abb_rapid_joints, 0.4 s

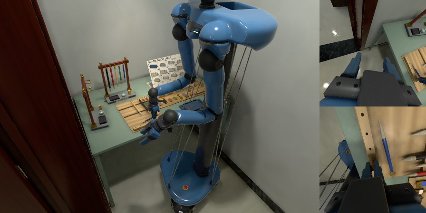R joints -15 -23 111 0 -88 -1, 283 -161 868, 0 0 -100, 28 -96 0, 11. L joints 16 -21 135 24 -79 -24, 421 222 1063, 62 -23 -75, -23 -97 11, 62. Torso joints 822. Base. Camera 490 962 1851, -17 -77 -61, -97 23 -1
T_ROB_R: MoveAbsJ [-14.8,-23.0,111.3,0.2,-88.0,-1.2], vmax, fine, tool0;
T_ROB_R: g_MoveTo 10.5;
T_ROB_L: MoveAbsJ [16.0,-21.0,135.1,23.7,-79.4,-23.9], vmax, fine, tool0;
T_ROB_L: g_MoveTo 61.7;
Set_torso [822.2];
Set_base [0.0,0.0,0.0];

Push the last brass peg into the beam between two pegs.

T_ROB_R: MoveAbsJ [-13.3,-22.5,116.3,-0.6,-90.0,-2.2], vmax, fine, tool0;
T_ROB_R: g_MoveTo 0.3;
T_ROB_L: MoveAbsJ [16.0,-21.0,135.1,23.7,-79.5,-23.8], vmax, fine, tool0;
T_ROB_L: g_MoveTo 61.3;
Set_base [0.0,0.1,0.0];
